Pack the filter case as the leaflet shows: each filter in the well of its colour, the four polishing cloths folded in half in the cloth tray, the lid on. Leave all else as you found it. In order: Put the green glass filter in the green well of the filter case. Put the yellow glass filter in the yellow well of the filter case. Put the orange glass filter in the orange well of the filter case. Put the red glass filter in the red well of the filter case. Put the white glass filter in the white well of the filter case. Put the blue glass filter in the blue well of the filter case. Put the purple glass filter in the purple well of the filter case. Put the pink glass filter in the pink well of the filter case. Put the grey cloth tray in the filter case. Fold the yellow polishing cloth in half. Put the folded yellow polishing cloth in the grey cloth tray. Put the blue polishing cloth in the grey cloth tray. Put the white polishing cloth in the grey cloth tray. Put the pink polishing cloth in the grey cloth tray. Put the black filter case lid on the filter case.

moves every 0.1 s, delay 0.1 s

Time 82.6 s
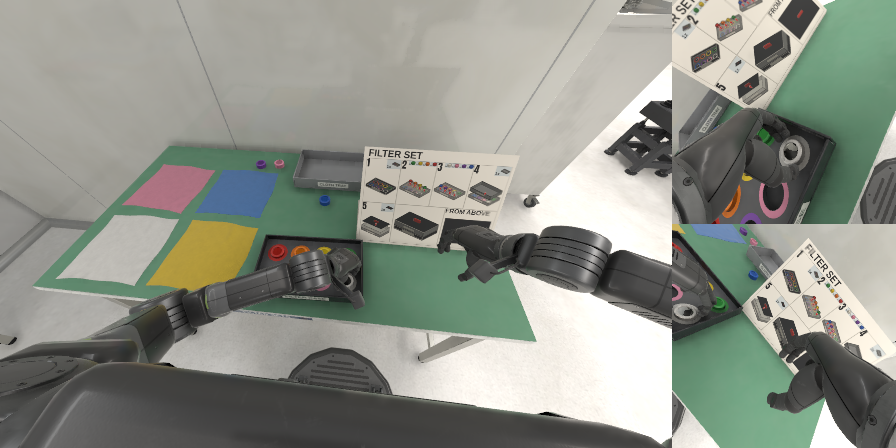C553 R565617313500600501476499597058t515510625i524584626m507583626r490540566l479539560e633561241 L503649317501600500438500421045t515483625i524423626m506424625r490460566l479461559e412618282 E506552

L497474509t500505500i500495500m500494500
L495475519500501500500
L492483532500502500500
L489492542500503500500
L488497547500503500500
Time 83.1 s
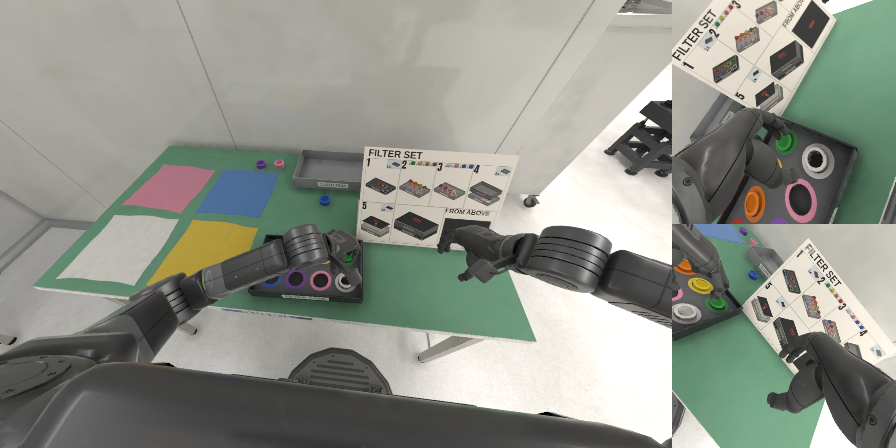C553 R565617313500600501476499597058t515510625i524584626m507583626r490540566l479539560e633561241 L501638326500600500437500422055t515488625i524419626m506418625r490460566l479461560e412614288 E506552

L488497548500503500500
L488498548500503500500
L488497548500503500500e499483517
L488498548501503500500e501483517
L489497547501503500500
